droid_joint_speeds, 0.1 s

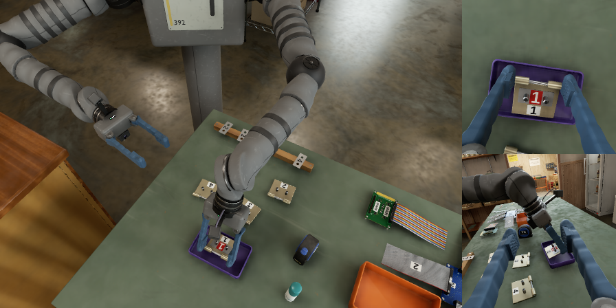R joints 64 63 -85 122 -56 -16 -46, 566 -95 218, 65 76 0, 76 -65 1, 63. L joints 79 14 -84 54 -127 73 -8, 764 57 48, 38 -20 -91, -49 -87 -1, 69. Camera 1015 89 826, -58 1 -81, 3 100 0

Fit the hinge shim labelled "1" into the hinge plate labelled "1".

[0.00, 0.00, 0.00, 0.00, 0.00, 0.00, 0.00, 0.49, -0.07, -0.05, 0.01, -0.13, 0.02, -0.09, -0.05, 0.56]
